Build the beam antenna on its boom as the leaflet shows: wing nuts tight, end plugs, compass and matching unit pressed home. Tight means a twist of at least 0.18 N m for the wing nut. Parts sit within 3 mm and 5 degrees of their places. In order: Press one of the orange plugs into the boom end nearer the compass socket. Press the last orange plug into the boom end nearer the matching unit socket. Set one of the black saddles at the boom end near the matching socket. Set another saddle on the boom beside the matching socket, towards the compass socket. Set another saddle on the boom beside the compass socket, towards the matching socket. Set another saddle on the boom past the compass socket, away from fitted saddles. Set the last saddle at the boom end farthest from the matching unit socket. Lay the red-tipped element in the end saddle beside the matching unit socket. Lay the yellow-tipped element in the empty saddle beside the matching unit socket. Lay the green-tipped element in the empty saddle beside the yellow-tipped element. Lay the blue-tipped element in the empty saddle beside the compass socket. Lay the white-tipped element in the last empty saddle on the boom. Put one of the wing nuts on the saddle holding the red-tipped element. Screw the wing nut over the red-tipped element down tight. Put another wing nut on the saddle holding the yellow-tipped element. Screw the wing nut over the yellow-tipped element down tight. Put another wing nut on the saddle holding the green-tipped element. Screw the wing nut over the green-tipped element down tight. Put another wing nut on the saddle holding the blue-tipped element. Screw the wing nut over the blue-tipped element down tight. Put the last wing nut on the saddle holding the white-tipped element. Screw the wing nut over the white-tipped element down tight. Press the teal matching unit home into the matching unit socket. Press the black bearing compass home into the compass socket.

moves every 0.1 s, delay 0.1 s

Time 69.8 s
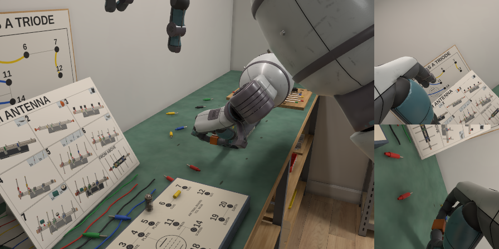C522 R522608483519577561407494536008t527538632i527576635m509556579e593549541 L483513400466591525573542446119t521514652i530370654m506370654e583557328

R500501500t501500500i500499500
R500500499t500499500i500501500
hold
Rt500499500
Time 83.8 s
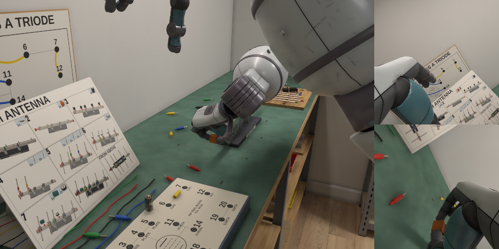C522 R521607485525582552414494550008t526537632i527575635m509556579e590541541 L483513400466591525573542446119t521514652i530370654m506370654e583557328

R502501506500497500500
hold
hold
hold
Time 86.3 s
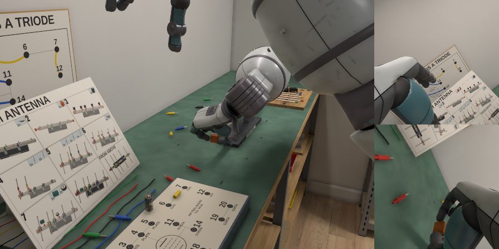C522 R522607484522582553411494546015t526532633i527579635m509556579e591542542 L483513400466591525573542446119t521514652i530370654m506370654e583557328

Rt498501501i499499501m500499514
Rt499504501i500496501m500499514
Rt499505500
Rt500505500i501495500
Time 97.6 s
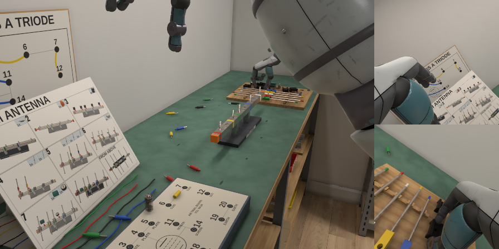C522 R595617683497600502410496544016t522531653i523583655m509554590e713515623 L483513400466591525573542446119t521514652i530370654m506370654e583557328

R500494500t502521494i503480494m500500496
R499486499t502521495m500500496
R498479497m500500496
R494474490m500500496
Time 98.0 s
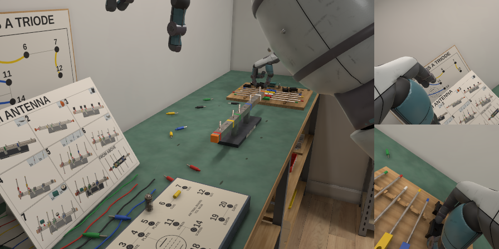C522 R595613683496600502410496544016t522532653i523582654m509553586e714514623 L483513401466591525573542446119t521514652i530370654m506370654e583557328

R487471481e504488501
R478469471m500500496
R474469465
R473469461
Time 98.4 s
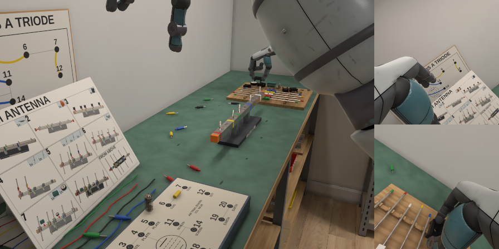C522 R589601674496600502410496544016t522532653i523582654m509554581e716510624 L484513400466591525573542446119t521514652i530370654m506370654e583557328

R474469460m500502499
R475470459499500500500
R477471458e493492501
R477476456e488493502
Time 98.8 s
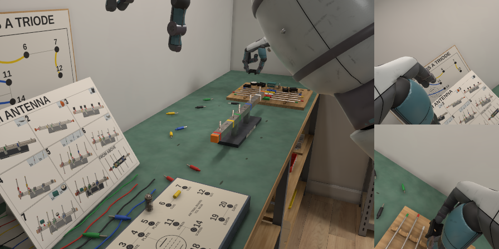C522 R578589657496600502410496544016t522532653i523582654m509555579e715508624 L484513400466591525573542446119t521514652i530370654m506370654e583557328

R476483453e486496502
R477493450e483501502
R477496449e481502501
R478499448e478503501
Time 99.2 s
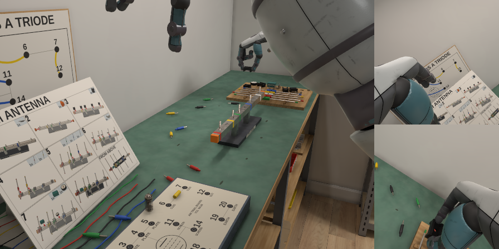C522 R568582637496600502410496544017t522532653i523582654m509556579e709506625 L483513400466591525573542446119t521514652i530370654m506370654e583557328

R480501447e477502501
R481502446e475502501
R481500446e472504500
R482499446e472503500
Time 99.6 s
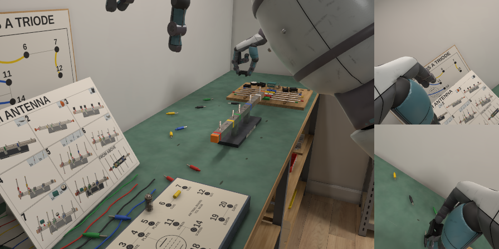C522 R560583615496600502410496544017t522532653i523582654m509556579e700507625 L483513400466591525573542446119t521514652i530370654m506370654e583557328

R483500445e469504499
R484500445e466504497
R484499444e465505496
R485499444e463505495
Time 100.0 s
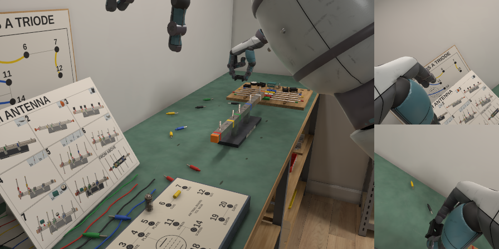C522 R553582593497600501410496544017t522532653i523582654m509556579e688509625 L483513400466591525573542446119t521514652i530370654m506370654e583557328

R486502444e460506493
R485501444e458506491
R485499444e457505489
R486501443e455506487
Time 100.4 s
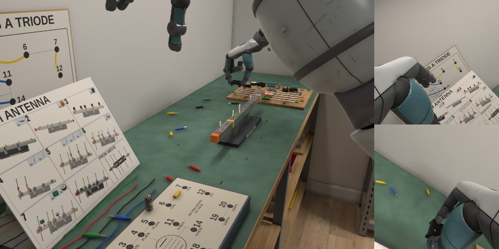C522 R547582569497600501410496544017t522532653i523582654m509556579e672511622 L483513400466591525573542446119t521514652i530370654m506370654e583557328

R486500444e454506485
R486500444500500500500e453506482
R485499444e452506479
R485500444e452506476
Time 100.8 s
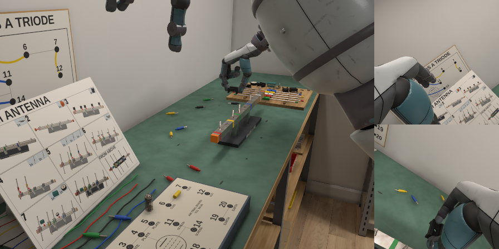C522 R541582546497600501410496544017t522532653i523582654m509556579e653513616 L483513400466591525573542446119t521514652i530370654m506370654e583557328

R486503444e452508473
R485504444e453508470
R484505445e453509467
R484506445e455509465
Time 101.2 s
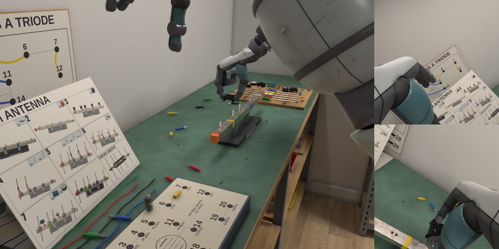C522 R534584519497600501410497544017t522532653i523582654m509556579e628517602 L483513400466591525573542446119t521514652i530370654m506370654e583556328

R484506445e456510463
R483506450e461509463
R485509456e468510466
R489509468500500501500e478508474
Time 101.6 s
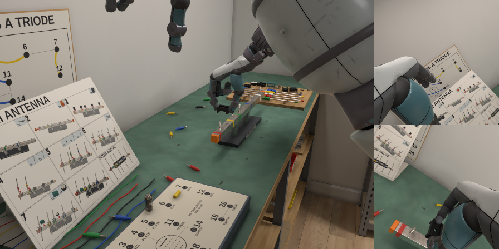C522 R528586500497600501410497544017t522532653i523582654m509556579e615520590 L483513400466591525573542446119t521514652i530370654m506370654e583557328

R495510483e488507485
R498507494
hold
hold
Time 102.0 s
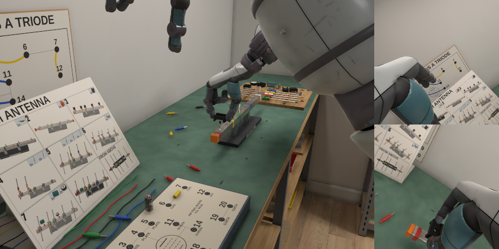C522 R526590493497600502410496544017t522532653i523582654m509556579e609523583 L483513400466591525573542446119t521514652i530370654m506370654e583557328

hold
hold
R500501500500501500500
R500502501500503500500
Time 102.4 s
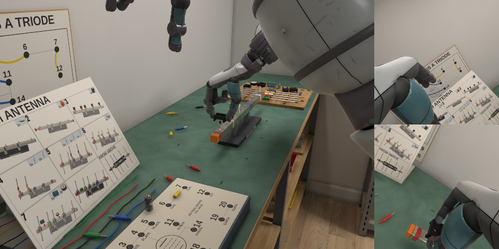C522 R526590494496600501410496544017t522532653i523582654m509556579e609523583 L483513400466591525573542446119t521514652i530370654m506370654e583557328

R500503501
R500504500
R500505499
R500506499
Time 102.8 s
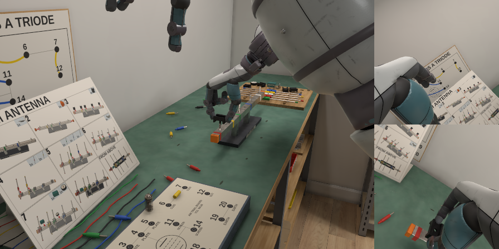C522 R526591494496600501411496546017t522532653i523582654m509556579e609524582 L483513400466591525573542446119t521514652i530370654m506370654e583557328

R500506500
R500506500
R500506500
R500506500
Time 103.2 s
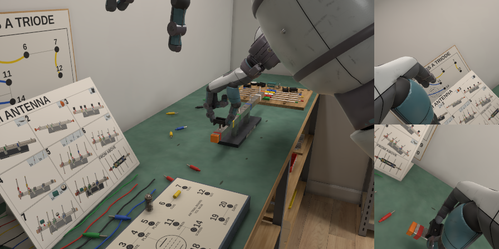C522 R526593494496600501411496546017t522532653i523582654m509556579e609526582 L483513400466591525573542446119t521514652i530370654m506370654e583557328

R500505500
R500505500
R500505500
R500506500
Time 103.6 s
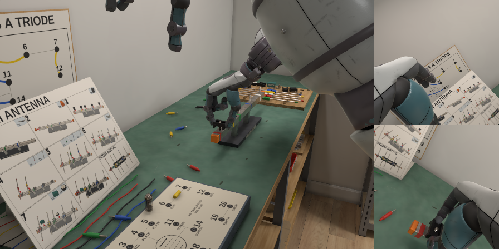C522 R526596494496600501411496546017t522532653i523582654m509556579e609527582 L483513400466591525573542446119t521514652i530370654m506370654e583557328

R500506500e499500499
R500506500
R500505500
R500506500
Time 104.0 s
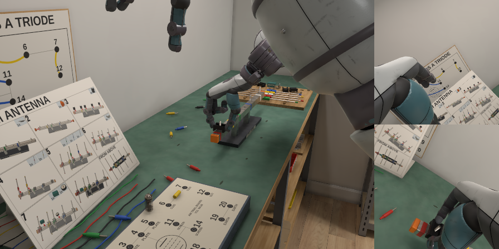C522 R526598494496600501411496546017t522532653i523582654m509556579e609528582 L483513400466591525573542446119t521514652i530370654m506370654e583557328

R500505500
hold
hold
hold
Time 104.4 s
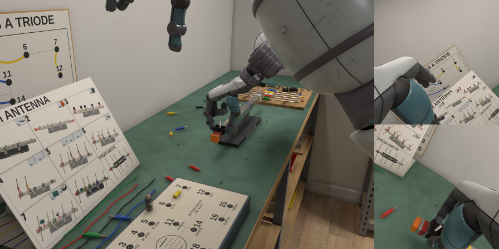C522 R526600494496600501411496546017t522532653i523582654m509556579e609529581 L483513400466591525573542446119t521514652i530370654m506370654e583557328

Rt501511498i501490498
Rt500499500i500499500
Ri500501500
hold
Rt500499500i500500499
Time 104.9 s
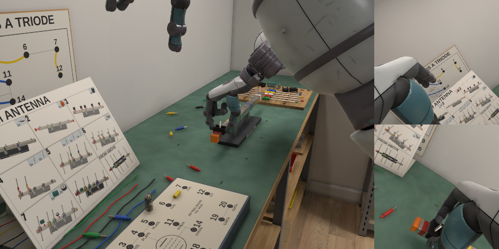C522 R526600494496600501411496546019t521530653i523584655m509556579e609529581 L483513400466591525573542446119t521514652i530370654m506370654e583557328

Ri500501500
Rt500495500i499504500m500500501
Rt500494500i499507500m500499506
Rt500496500i499505500m500500507
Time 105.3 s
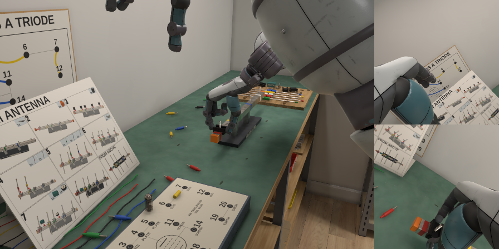C522 R526600494496600501411496546023t521528653i522587654m509556580e609529581 L483513400466591525573542446119t521514652i530370654m506370654e583557328

Rm500500507
R500497500m500500507
R500493500m499499506
R500486501
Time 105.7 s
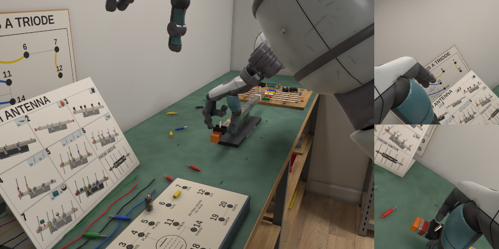C522 R526599494496600501411496546028t521525653i522591654m509555589e609529581 L483513400466591525573542446119t521514652i530370654m506370654e583557328

R501479503m500500502e500487504
R504475512e506483511
R508478525e515484521
R511484538m500500501e525487530
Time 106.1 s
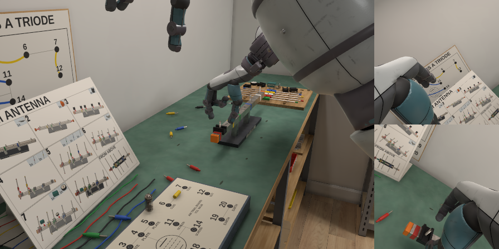C522 R527590497496600502411496546028t521525653i522591654m509554592e610524584 L483513400466591525573542446119t521514652i530370654m506370654e583557328

R514488547e533489535
R515489552e539488536
R515491553e542489535
R515491553e543489533
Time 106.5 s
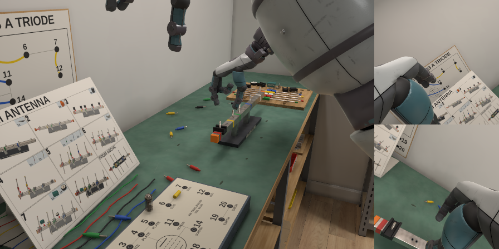C522 R533586516496600502411496546028t521525653i522591654m509554593e623519597 L483513401466591525573542446119t521514652i530370654m506370654e583557328

R515492553500500499500e544490531
R515494553e545491528
R515497554e546492525
R515499554e547493523
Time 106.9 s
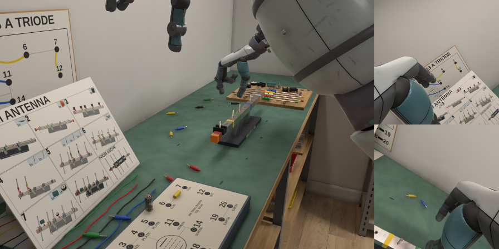C522 R539583538497600501411496546028t521525653i522591654m509554593e641515610 L483513400466591525573542446119t521514652i530370654m506370654e583557328

R516500554e547494521
R516500554e546494518
R516500554500499500500e547494516
R515499554e545493513
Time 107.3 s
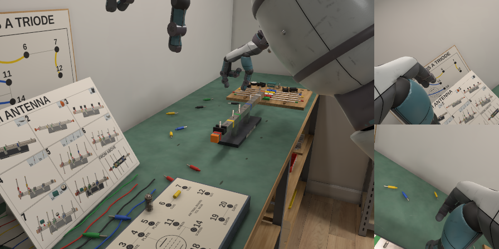C522 R546582564497600501411496545028t521525653i522591654m509554593e665512620 L483513400466591525573542446119t521514652i530370654m506370654e583557328

R515500554e542494510
R515501554e540495508
R515500554e540495507
R516501554e537496505
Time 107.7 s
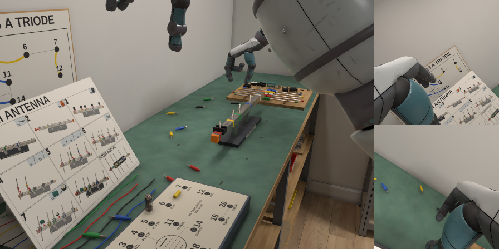C522 R552582584497600501411496545028t521525653i522591654m509554593e678510623 L484513400466591525573542446119t521514652i530370654m506370654e583557328

R516500553e533495503
R515500553
R515499554
R516500554
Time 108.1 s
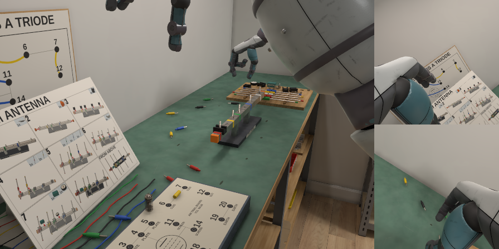C522 R558582606497600501411496545028t521525653i522591654m509554593e693508625 L484513400466591525573542446119t521514652i530370654m506370654e583557328

R516500554500500500500e524495500
R515500554
R515500554
R515501553
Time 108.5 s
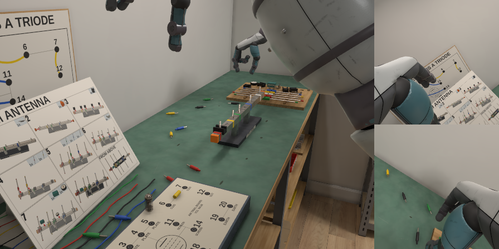C522 R564582629497600501411497545028t521525653i522591654m509554593e703506625 L484513400466591525573542446119t521514652i530370654m506370654e583557328

R515501553
R515505552e510498499
R515511551e505499500
R514518549e501502500
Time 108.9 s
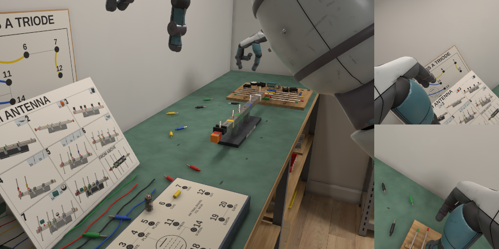C522 R571584650497600501411496545028t521525653i522591654m509554593e708506624 L484513400466591525573542446119t521514652i530370654m506370654e583557328

R514525548
R513525547501499500500
R514529546
R513528545
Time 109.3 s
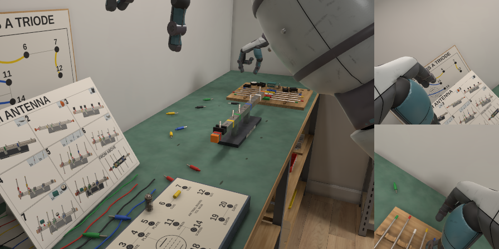C522 R576594670497600501410497544028t521525653i522591654m509554593e708508624 L484513400466591525573542446119t521514652i530370654m506370654e583557328

R512527545
R511523538e487509500
R508517527
R504508515
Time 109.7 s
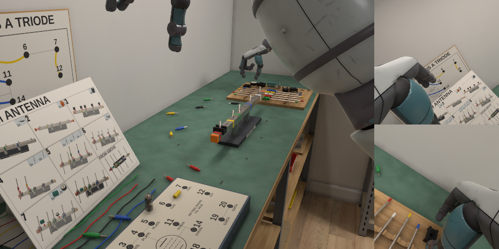C522 R581604687497600501410497544028t521525653i522591654m509554593e703513624 L483513401466591525573542446119t521514652i530370654m506370654e583557328

R502503506
hold
hold
hold
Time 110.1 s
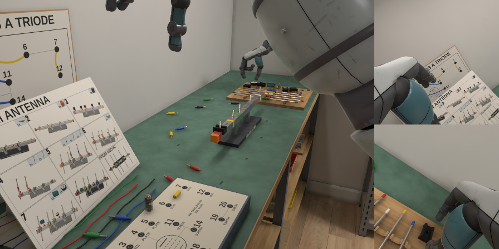C522 R582605690497600502410496544028t521525653i522591654m509554593e701514624 L484513400466591525573542446119t521514652i530370654m506370654e583557328

R498505501
R496510501
R494516501
R494519501
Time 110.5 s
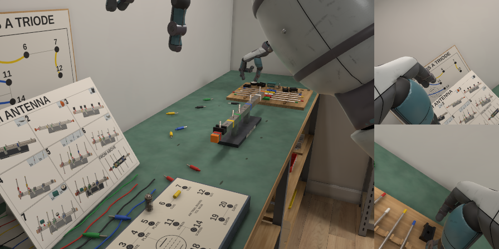C522 R581608690497600502410496544028t521525653i522591654m509554593e700515624 L484513400466591525573542446119t521514652i530370654m506370654e583557328

R496520502
R498517501
R500512501
R501508500
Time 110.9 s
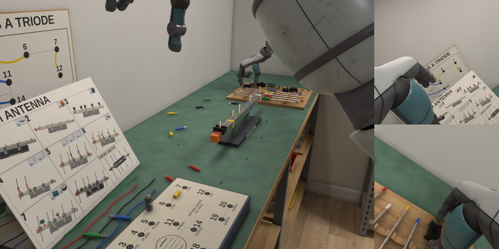C522 R580616691497600502410497544028t521525653i522591654m509554593e695520624 L483513400466591525573542446119t521514652i530370654m506370654e583557328

R500504500
hold
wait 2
Rt500504500i500497500
Rt500505500i500496500
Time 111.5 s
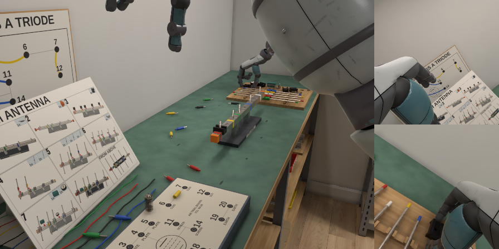C522 R580617691497600502410496544028t521525653i522591654m509554593e695520624 L483513400466591525573542446119t521514652i530370654m506370654e583557328

Rt500505500
Rt500504500i500496500
Rt500504500i500496500
Rt500504500i500496500
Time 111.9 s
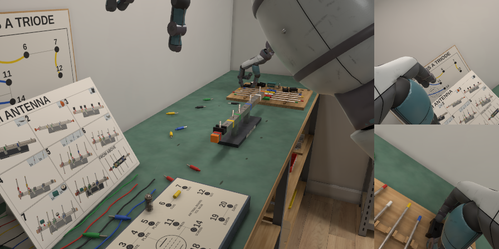C522 R580617691497600502410496544021t521529653i522587655m509554593e695520624 L484513400466591525573542446119t521514652i530370654m506370654e583557328

Rt500504500i501496500
Rt500504499m500500499
Rt501512497i502489497m500500497
Rt502519495i503481495m500499496
